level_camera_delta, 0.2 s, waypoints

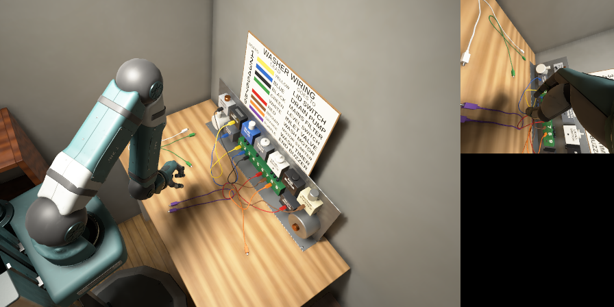R -113 979 596, 48 87 10, 8 -15 99, 15, tips 15 26 124, 15 68 125, 7 44 74. Base. Camera 1134, 6 80 59, 100 -7 0

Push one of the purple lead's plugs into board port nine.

R460520492487463470501t500500500i500500500m500500499 B500500500
